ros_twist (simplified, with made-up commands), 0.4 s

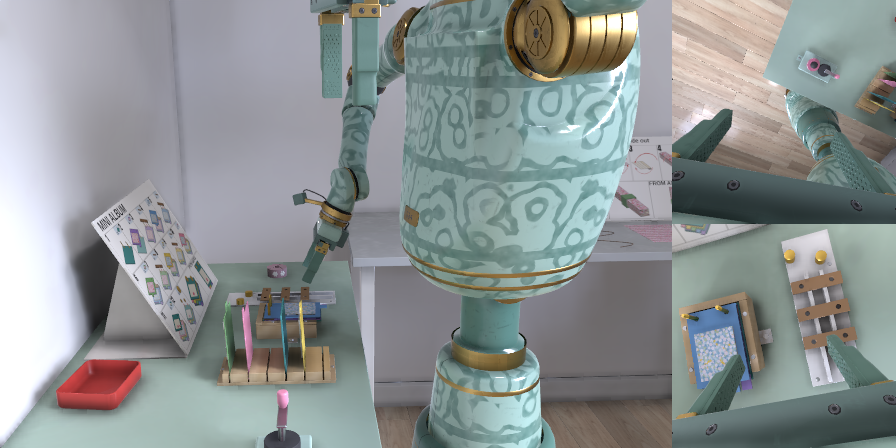R 236 -387 874, 43 -9 -90, -20 -98 0, 92. L 333 318 1292, 0 0 -100, 0 -100 0, 110. Base. Camera 495 935 1321, -23 -94 -25, -97 24 -1

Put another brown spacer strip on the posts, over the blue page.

right_twist: {linear: {x: -0.010, y: -0.105, z: -0.059}, angular: {x: 0.14, y: 0.68, z: -0.02}}
right_gripper: {position: 0.090}
left_twist: {linear: {x: 0.000, y: 0.000, z: 0.000}, angular: {x: 0.00, y: 0.00, z: 0.00}}
left_gripper: {position: 0.110}
cmd_vel: {linear: {x: 0.000, y: 0.000}, angular: {z: 0.000}}
